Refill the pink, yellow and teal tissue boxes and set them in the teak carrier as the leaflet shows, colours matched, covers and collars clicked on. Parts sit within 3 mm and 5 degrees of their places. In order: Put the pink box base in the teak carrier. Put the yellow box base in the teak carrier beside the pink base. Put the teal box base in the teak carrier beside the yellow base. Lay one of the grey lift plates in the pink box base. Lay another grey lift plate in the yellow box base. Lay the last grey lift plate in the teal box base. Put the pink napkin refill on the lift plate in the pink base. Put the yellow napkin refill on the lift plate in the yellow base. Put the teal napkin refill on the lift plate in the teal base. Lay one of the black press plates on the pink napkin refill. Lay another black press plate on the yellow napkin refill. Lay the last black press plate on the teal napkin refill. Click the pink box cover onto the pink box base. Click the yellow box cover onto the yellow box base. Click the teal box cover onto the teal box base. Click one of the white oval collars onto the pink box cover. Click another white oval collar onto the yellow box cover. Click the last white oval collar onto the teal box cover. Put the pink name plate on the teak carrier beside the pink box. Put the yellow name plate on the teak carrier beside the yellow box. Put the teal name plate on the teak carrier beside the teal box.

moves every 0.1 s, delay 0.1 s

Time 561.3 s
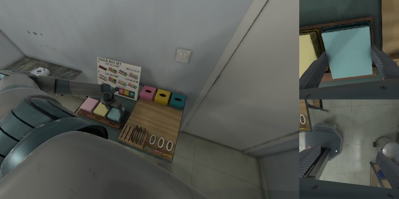C555 R610577251500600500586500449128e661538189 L436698356500600500594500466092e371585326

L500508499
hold
L500501499500500500522
hold
hold
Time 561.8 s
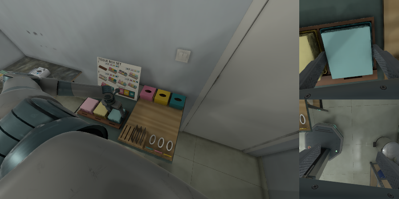C555 R610577251500600500586500449128e661538189 L436702356500600500594500466115e372588326

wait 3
L500490499
L500481498500499500500
L502470495497496498500
L505467490493493497500
L509471485489489495500
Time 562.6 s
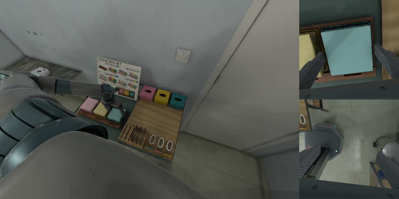C555 R610577251500600500586500449128e661538189 L436699356500600500594500467114e371584326

L512480481486486493508
L514489479484484492500
L514493479483484492500
L515496479483484492500
L514497479483484492500
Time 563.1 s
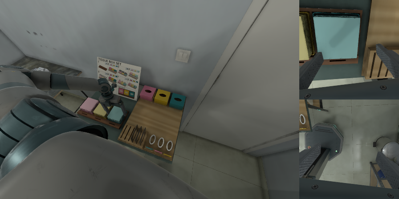C555 R610577251500600500586500449128e661538189 L441690349511598482598487487122e369579327

L515499479484483492500
L515499480484483492500
L515499480484483493500
L515499480484484492500
L515500481484484492500
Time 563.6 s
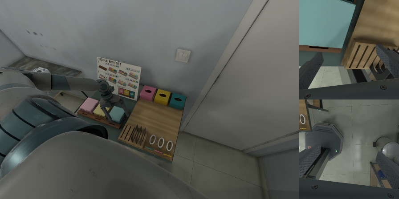C555 R610577251500600500586500449128e661538189 L447689341527589464596476514122e369581326

L515500481484484492500
L515500481484484492500
L515499481484483492500
L515500482484483492500
L514499482484483493500e500511494
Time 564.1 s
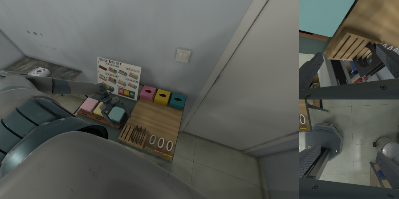C555 R610577251500600500586500449128e661538189 L453689334546576454587472541122e369585324

L515499483484484493500e501512494
L515499483484484492500
L515499484484484492500
L514500483484483492500
L514500484484483492500
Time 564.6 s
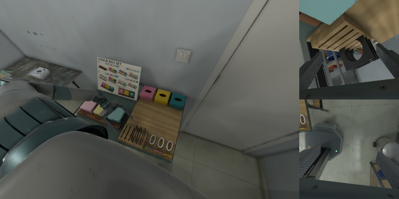C555 R610577251500600500586500449128e661538189 L459689328563561451573476563122e369590320

L514500484484483492500
L514501485484484492500
L515501485484484492500
L514503485484484492500e499528471
L514504485484484493500e499531465
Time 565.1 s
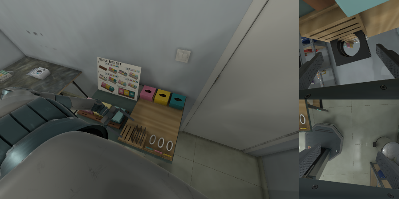C555 R610577251500600500586500449128e661538190 L465690321581541457552487585122e369598314

L511507488487486494500e501531466
L508508490490489495500e503526472
L505507494494493497500e503518482
hold
hold
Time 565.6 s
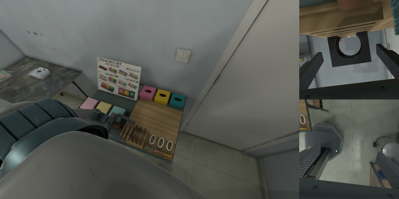C555 R610577252500600500586500449128e661538190 L469692317590527467535499594122e369609302

hold
hold
hold
L504498497
L509498496e502505496
L512498495e503508493
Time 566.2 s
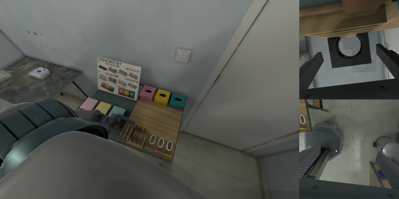C555 R610577251500600500586500449128e661538190 L470693317591526467534500594122e369609301

L512499496e503509492
L510499496e503508492
L508499496e502508492
L506499496e502507492
L504499497e502507493
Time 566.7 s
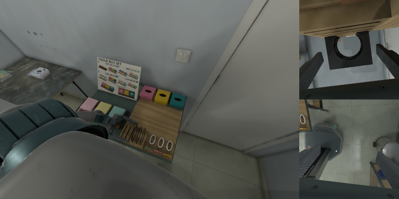C555 R610577251500600500586500449128e661538190 L474693315591526467534500594122e370613298

L502499499
hold
hold
hold
L500500499500500500468
hold
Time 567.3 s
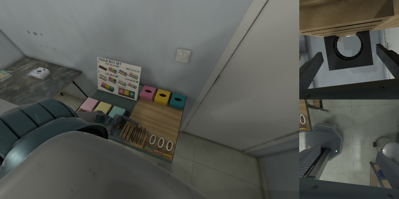C555 R610577252500600500586500449128e661538190 L476693315591526467534500594122e371614297

hold
hold
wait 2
L500499499e501504495
Le502510485
Le504516476
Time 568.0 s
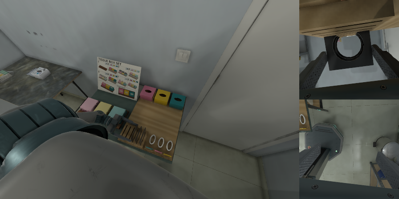C555 R610577252500600500586500449128e661538190 L476693315591526467534500594103e371614296

Le506521470
Le508523467
Le511524466
Le514525466
Le517526466
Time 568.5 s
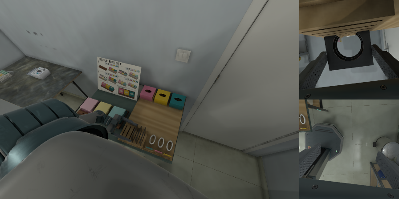C555 R610577252500600500586500449128e661538190 L476692315591526467534500594103e373622285

Le520527466
Le523527467
Le526527468
L500496499e523522473
L500487499e511511481
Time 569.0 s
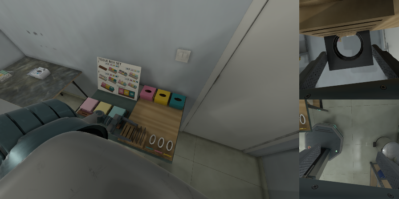C555 R610577252500600500586500449128e661538190 L476692315591526467534500594103e381632271

L499474499
L499461500
L493455503501500502500
L484457510503500506500
L472467517505500512500
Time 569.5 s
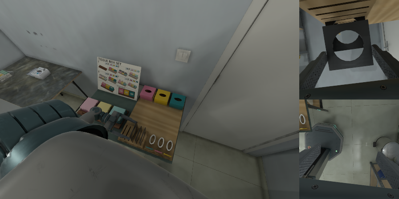C555 R610577252500600500586500449128e661538190 L475680316590528468534500594103e380632266

L461481525506500517500
L454493530507500520500
L450503533508500522500
L448507534509500523500
L448510533509500524500e482470520
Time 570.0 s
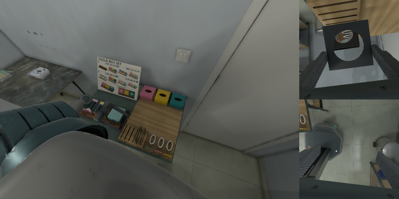C555 R611577252500600500586500449128e661538190 L458675326580553471534500594103e367616273

L447510534509500524500e486474518
L447510533509500524500
L446509534509500524500
L446509534509500524500
L446509534509500524500
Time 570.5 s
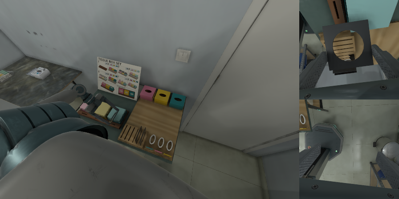C555 R611577252500600500586500449128e661538190 L437679340558579479534500594103e360604281

L446508535509500524500
L445508535509500524500
L445507534509500524500
L445506534509500524500
L445506534509500524500
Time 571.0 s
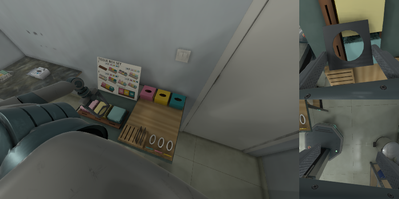C555 R611577252500600500586500449128e661538190 L415683354529595490534500594103e357594289

L445506534509500524500
L445505534509500524500
L445505535509500524500e503484525
L445506535509500524500e505487526
L450509531508500522500e507492524
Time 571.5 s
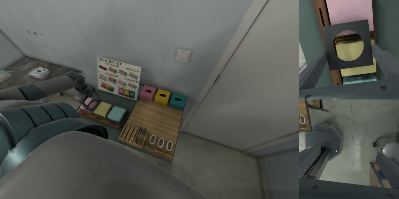C555 R611577252500600500586500449128e661538190 L392686369496600501534500594103e356587298

L461511524507500517500
L475511515505500512500
hold
L495503501
hold
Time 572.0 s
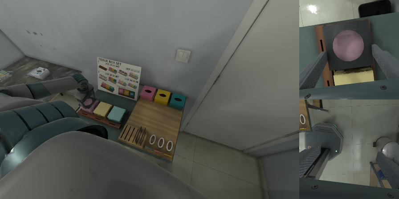C555 R610577251500600500586500449128e661538189 L380690377477597509534500594103e359586304

hold
hold
hold
L500504499
L501509499
L501512499
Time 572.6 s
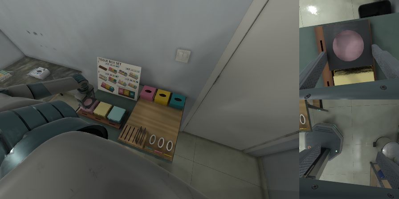C555 R610577251500600500586500449128e661538189 L379691377476597509534500594103e359587304

L501511500
L500509499
L500508500
L500506499
L500504499
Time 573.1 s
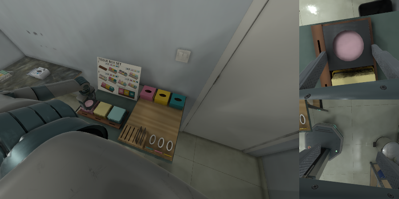C555 R610577251500600500586500449128e661538189 L380696377476597509534500594103e361591304

hold
L500500499500500500510
L500500499500500500509
hold
hold
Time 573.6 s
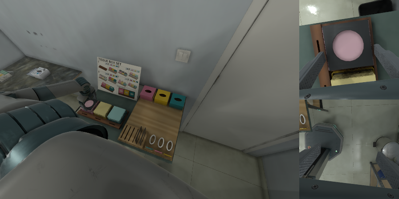C555 R610577251500600500586500449128e661538190 L380697377476597509534500594112e361592304

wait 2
L502490497500500499500
L506481495499500497510
L518475488497500492500
L531476479495500487500e490480495
L543483470493500482500
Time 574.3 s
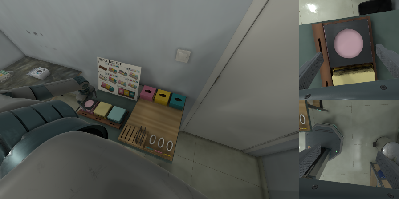C555 R610577251500600500586500449128e661538189 L381693376479597508534500594122e360588304

L550490466492500479500
L554497464492500477500
L555501464492500476500
L555502464492500476500
L554502464491500476500
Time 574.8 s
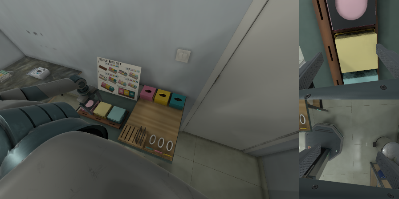C555 R610577251500600500586500449128e661538190 L401689363506600498534500594122e357588297

L554501464491500476500
L555501464491500477500
L555501464491500477500
L554500464491500476500
L553500464492500476500
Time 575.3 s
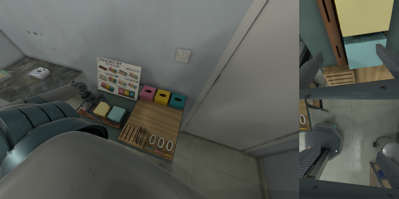C555 R611577252500600500586500449128e661538190 L423690349538592486534500594122e359598289

L553499465492500476500
L553499465492500476500
L553498465492500476500
L552498464491500476500
L552497465491500477500
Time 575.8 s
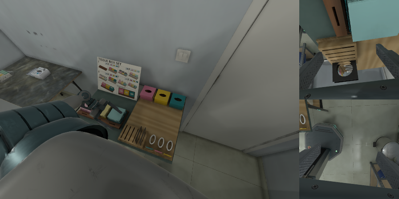C555 R611577252500600500586500449128e661538190 L442690337563575478534500594122e364612280

L552498465491500477500
L551498466492500477500
L551500465492500476500
L548501468492500477500
L539506473493500482500
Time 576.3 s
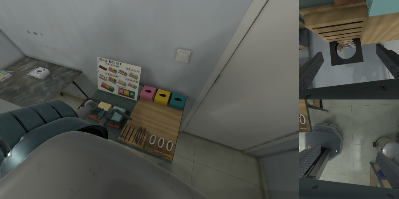C555 R611577252500600500586500449128e661538190 L463690323583547470534500594122e375627272

L527509481495500487500
L515508489
hold
L501501498500500499500
hold
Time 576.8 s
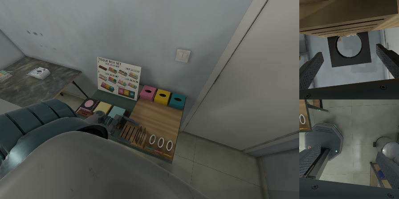C555 R610577252500600500586500449128e661538190 L477692314591526467534500594122e385636267

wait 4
L499500500
hold
hold
hold
L504499498
L508499497
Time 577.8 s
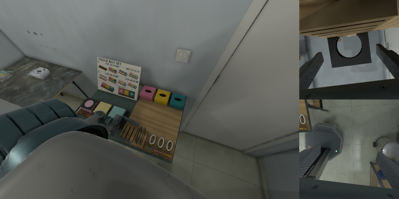C555 R610577252500600500586500449128e661538190 L477693314591526467534500594122e385636268

L512499495
L512499495
L510499495
L508499496
L506499497
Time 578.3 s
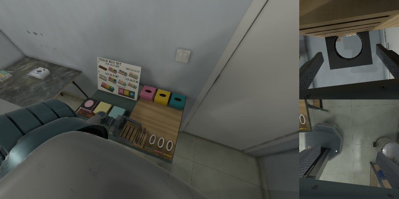C555 R610577252500600500586500449128e661538190 L481693313591526467534500594122e386637267

hold
L502500499
hold
L500500499500500500468
hold
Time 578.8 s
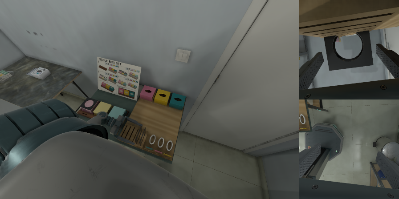C555 R610577252500600500586500449128e661538190 L482693313591526467534500594122e387637267

hold
hold
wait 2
L499490500
L499479500
L499465500
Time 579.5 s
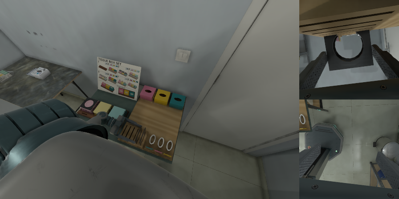C555 R610577252500600500586500449128e661538190 L482691313591526467534500594103e387637267

L497457501501500501500
L489457506503500506500
L481463513504500511500
L472476520506500516500
L466488525507500519500
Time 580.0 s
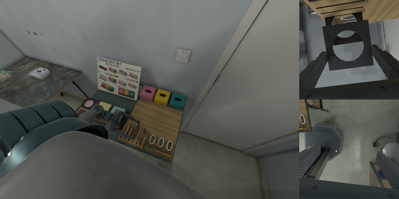C555 R610577252500600500586500449128e661538190 L479676315588535468534500594103e377629268

L463499528508500521500
L462505528508500522500
L461508529509500523500e480468526
L461509528509500523500
L460509529509500524500
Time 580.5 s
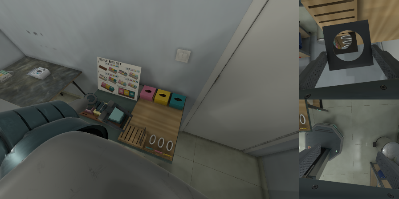C555 R611577252500600500586500449128e661538190 L464677326574562473534500594103e366614278

L460509529509500524500
L460509529509500524500
L459509529509500523500
L459508529509500523500
L459508529508500523500
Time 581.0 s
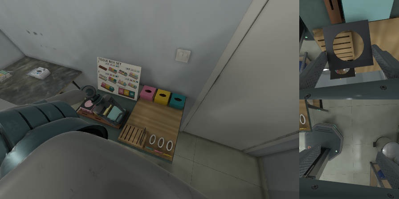C555 R610577252500600500586500449128e661538190 L448681338549585482534500594103e360602288

L459507530509500524500
L459506530509500524500
L458506530509500524500
L458505529509499523500
L458505530509500523500
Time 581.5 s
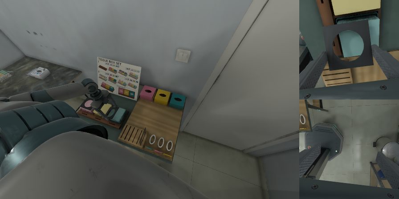C555 R610577251500600500586500449128e661538190 L431684351518598493534500594103e359593298

L458505529509500523500
L458507529509500524500
L459508528508500523500
L466511524507500519500
L475512518506500514500
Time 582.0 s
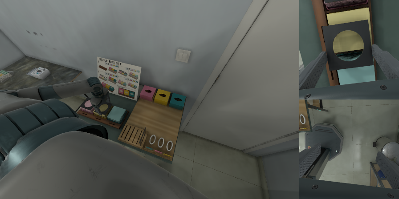C555 R610577251500600500586500449128e661538190 L416687361489599504534500594103e362592307

L486509510504500509500
hold
L498501500
hold
hold
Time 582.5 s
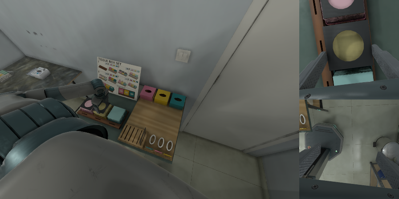C555 R610577251500600500586500449128e661538190 L410690366476597509534500594103e365596308

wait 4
L500498498
hold
hold
L500499499
hold
hold
L500504499
L500509499
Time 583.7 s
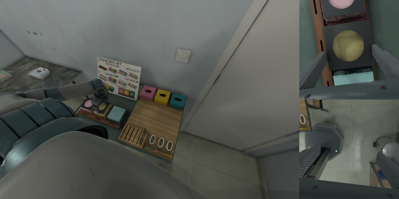C555 R610577251500600500586500449128e661538190 L410690366476597509534500594103e365596308

L500512499
L500512500
L500510500
L500508499
L500506499
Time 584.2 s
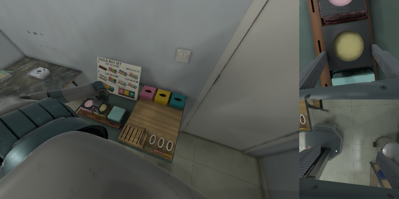C555 R610577251500600500586500449128e661538190 L410695366476597509534500594103e366600307

hold
L500502499
L500500499500500500510
L500500499500500500509
hold
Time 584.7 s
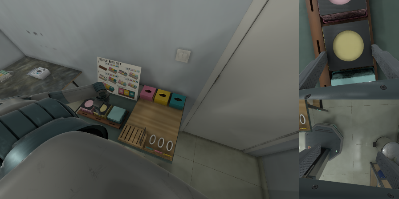C555 R610577251500600500586500449128e661538190 L410696366476597509534500594113e367601307

hold
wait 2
L501490498
L505482495499500498510
L515476488497500492500
L526477480495500485500
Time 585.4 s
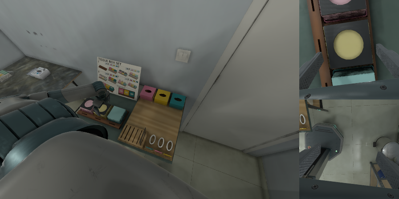C555 R610577251500600500586500449128e661538190 L411693365477597508534500594122e366600307

L535484473493500480500e487481493
L538491470492500478500
L540497469491500477500
L541500469491500477500
L542501469491500477500
